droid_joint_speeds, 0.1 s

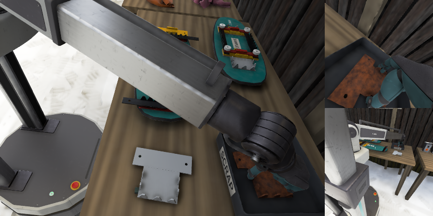R joints 27 81 310 27 -51 -41, 860 -316 871, 2 5 -100, 100 7 2, 80, tips 15 0 123, 24 99 121, 7 91 123, -8 29 64, -17 31 56. Torso joints 693. Base. Camera 555 -562 1338, 3 68 -73, 99 7 10

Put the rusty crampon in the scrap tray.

[0.00, 0.00, 0.000, 0.00, 0.00, 0.00, 0.28, -0.026, -0.345, 0.050, -0.003, 0.182, -0.032, 0.018, 0.135, 0.014, -0.002, -0.003, 0.009, 0.000, 0.000, 0.000, 0.000, 0.000, 0.000, 0.00]
